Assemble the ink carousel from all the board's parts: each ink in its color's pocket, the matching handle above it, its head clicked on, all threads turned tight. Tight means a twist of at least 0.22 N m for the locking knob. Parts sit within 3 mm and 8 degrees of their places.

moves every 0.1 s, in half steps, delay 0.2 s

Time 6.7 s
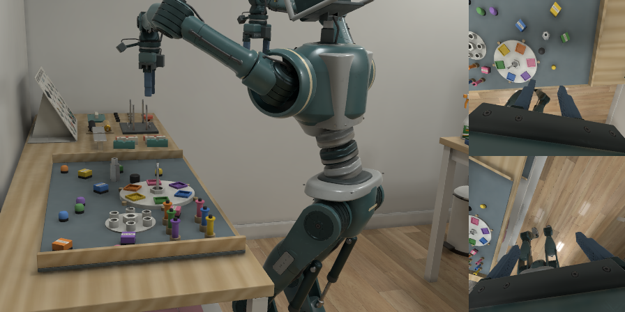C515 R524538719500600500557500582110e593495748 L436564658501600500495500600044e464503589

L440582483500468502500e477556504
L442584486500472500500e482550509
L444584486500474500500e487542516
L449584487500478502500
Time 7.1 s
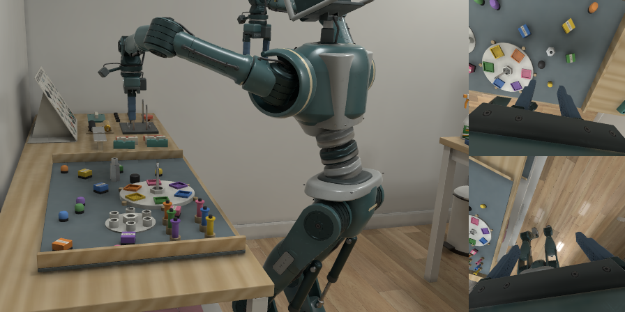C515 R524538719500600500557500582110e593495748 L425580655501600500474500596044e460512589

L461574489500482502500
L473560493502488502500
L486544498502494500500e493534503
L496532499500498500500e494532499
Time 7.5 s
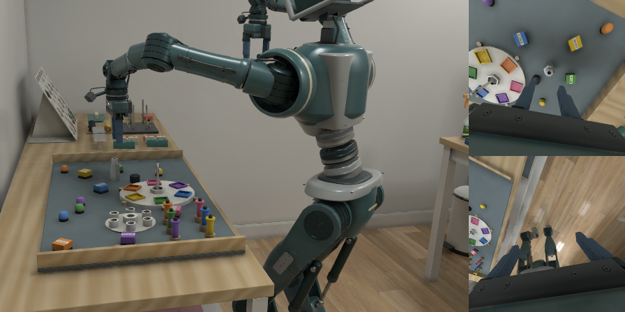C515 R524538719500600500557500582110e593495748 L415597652500600500459501591044e457522593

L498520500e498516500
L500512500
hold
hold
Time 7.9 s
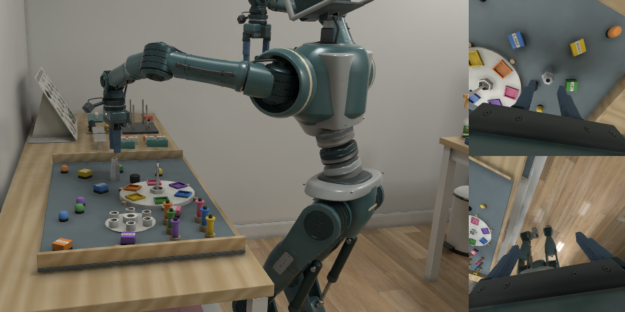C515 R524538719500600500557500582110e593495748 L413604652500600500457500590044e456528593

hold
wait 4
L500500498500492500500
L498500500500484500500
L498500500500478500500
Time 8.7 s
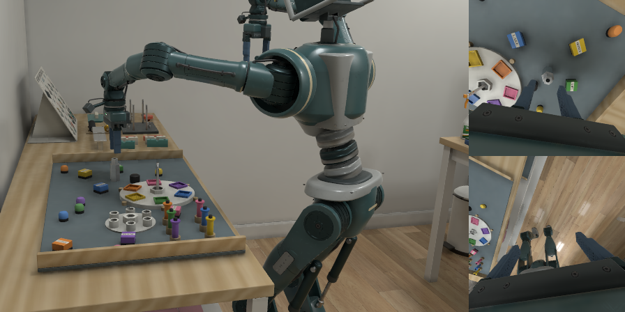C515 R524538719500600500557500582110e593495748 L414604652500600500455500589044e456528593

L498502500500472500500
L498504500500470500500
L498504502500472500500
L500504502500472502500
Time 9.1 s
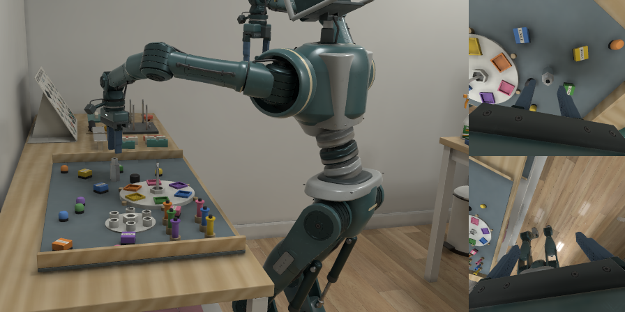C515 R524538719500600500557500582110e593495748 L413604652500600500438500579044e456528594

L500508500500472502500
L500516500500480500500
L500526500500488500500
L500536500500494500500
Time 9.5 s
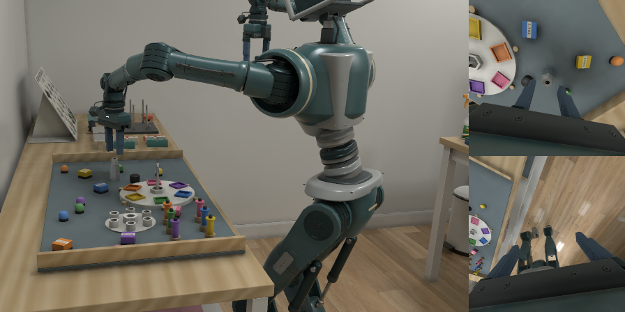C515 R524538719500600500557500582110e593495748 L413606652500600500424500566044e456529594

L500540500
L500534500
L500526500502500502500
L500524500
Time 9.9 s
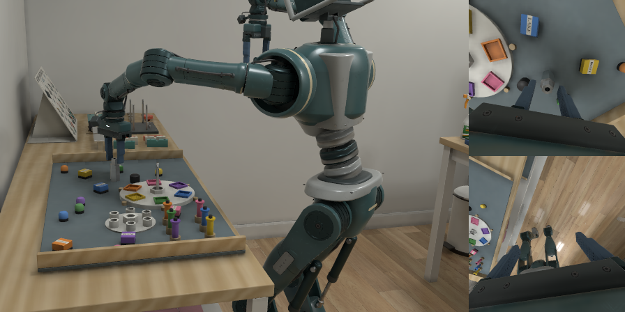C515 R524538719500600500557500582110e593495748 L413614652500600500423500563044e455533596

L500524498
L500520500
L500512500
L500506500
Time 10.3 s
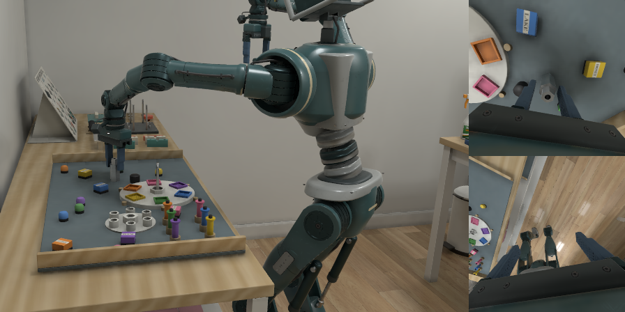C515 R524538719500600500557500582110e593495748 L413619652499600501423499563044e455535596

hold
hold
L500498500500500500474
hold
hold
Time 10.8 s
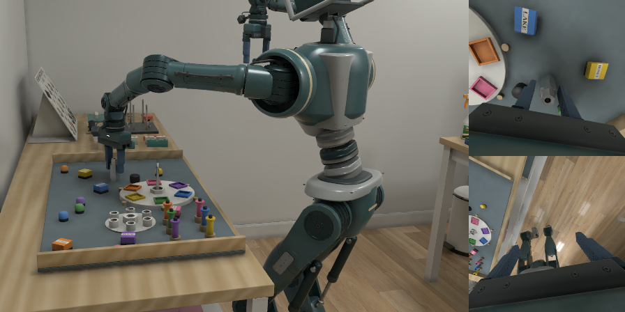C515 R524538719500600500557500582110e593495748 L413620652499600501423499563044e455536596

hold
hold
hold
hold
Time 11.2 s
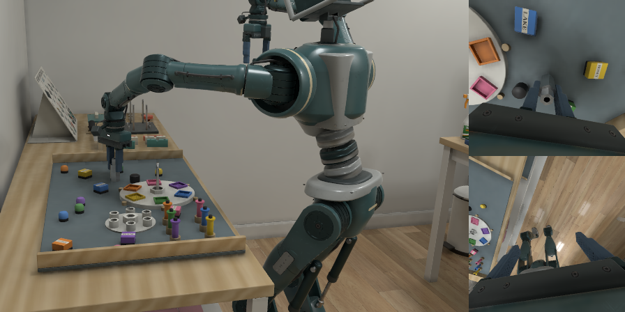C515 R524538719500600500557500582110e593495748 L413620652499600501423499563027e455536596

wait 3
L502488498
L505476497500504500500
L514464488500508500500
L528456477498512498500
L543450463498518498500e503472436
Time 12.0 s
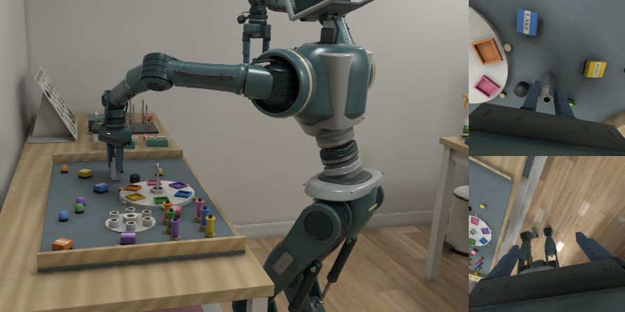C515 R524538719500600500557500582110e593495748 L414617651499600501424499565027e455532593

L555450453500524500500e508470420
L560450447500530500500
L564448446500534498500
L566448447500534498500
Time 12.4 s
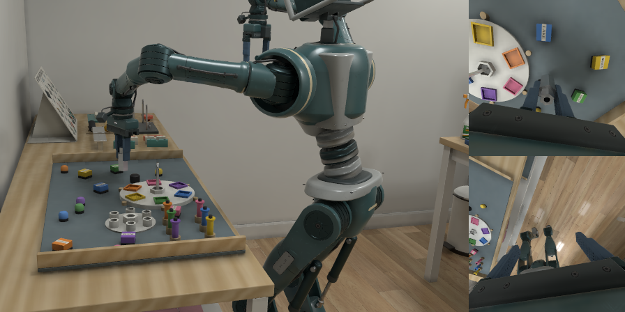C515 R524538719500600500557500582110e593495748 L422607644499600500433499574027e456527581

L566450445500534498500
L567452443498532498500
L566456445498530500500
L559468451498522500500
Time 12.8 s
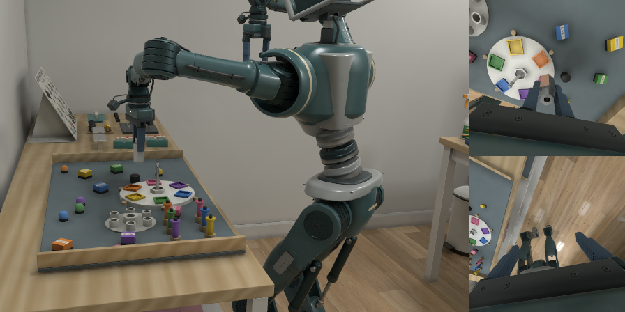C515 R524538719500600500557500582110e593495748 L437596632499600501454499589027e462523563

L548484460498516498500
L529502475
L512516488500504498500
L505518497
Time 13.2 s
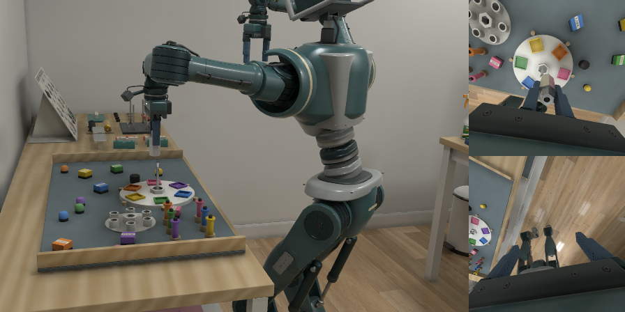C515 R524538719500600500557500582110e593495748 L451589621499600500471499596027e469526548

L502512500
hold
hold
hold
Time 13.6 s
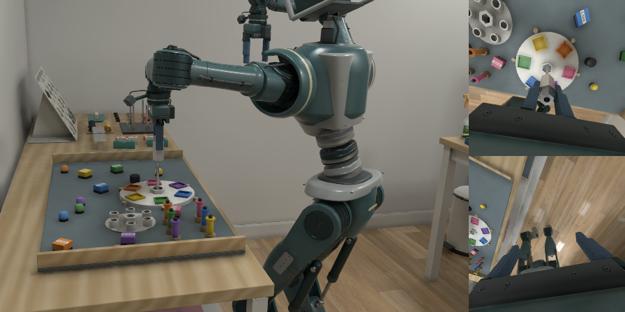C515 R524538719500600500557500582110e593495748 L452592620500600500472500596027e469527548

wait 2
L498504500
L496508497
L498512498
L500516500500500502500
L500524500
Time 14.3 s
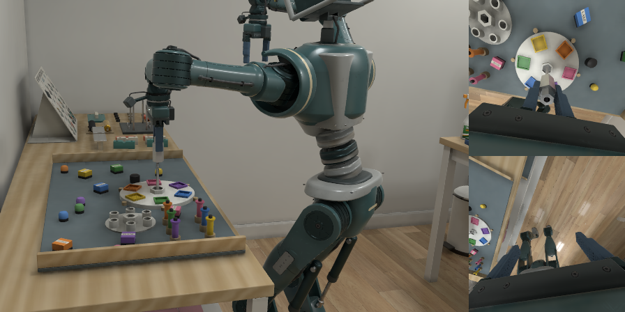C515 R524538719500600500557500582110e593495748 L451594620500600500472500596027e469528548

L500534500
L500548500
L500556500
L500554500
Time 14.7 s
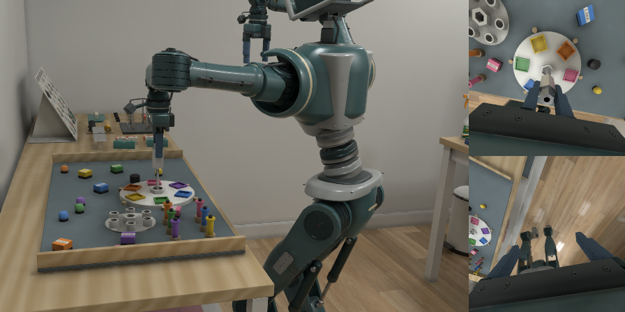C515 R524538719500600500557500582110e593495748 L451600620499600500472500596027e468529549

L500546500
L500530500
L500516500
L500508500
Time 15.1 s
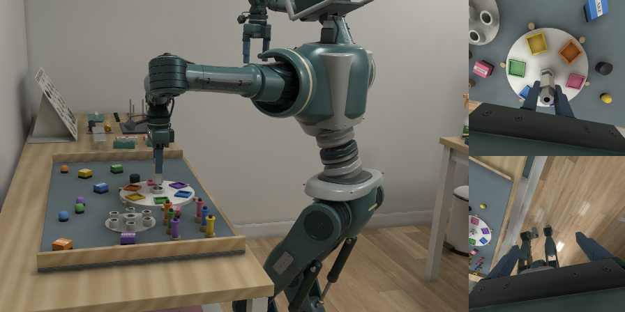C515 R524538719500600500557500582110e593495748 L451611620499600500472500596027e467532551

hold
hold
hold
hold
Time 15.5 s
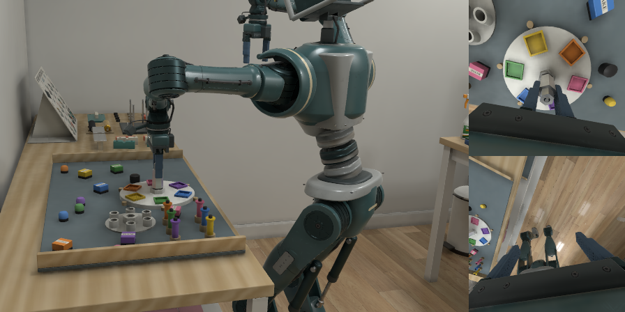C515 R524538719500600500557500582110e593495748 L451613620499600500472499596027e466532551

L500500500
L500502500
L500506500
L500510500
L500510500
L500510500
L500510500
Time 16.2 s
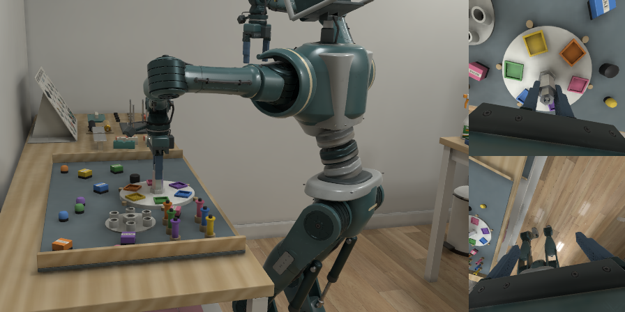C515 R524538719500600500557500582110e593495748 L451614620499600500472500596027e466533551

L500510500e501516494
L500508500e501514496
hold
hold
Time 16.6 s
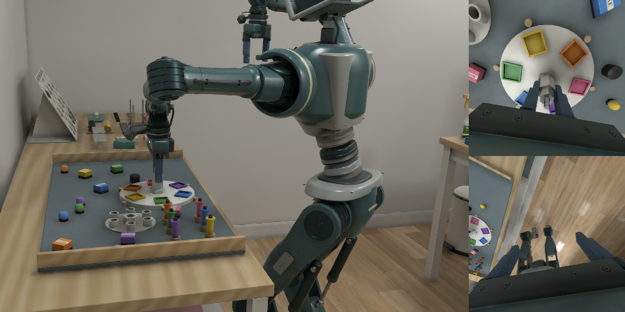C515 R524538719500600500557500582110e593495748 L451617620499600500472500596027e466535551

hold
hold
L500502500500500502510
hold
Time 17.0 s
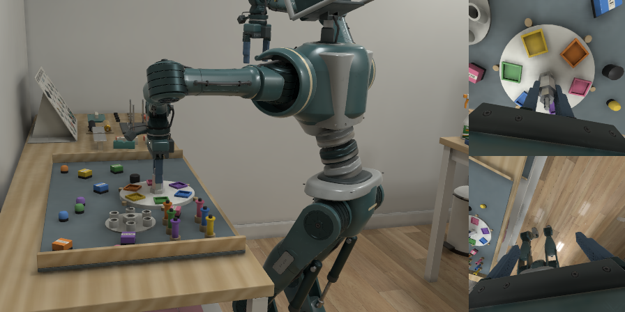C515 R524538719500600500557500582110e593495748 L451617620499600500472499596027e466535551

hold
hold
L500492500500498500500
L500478500500494500500
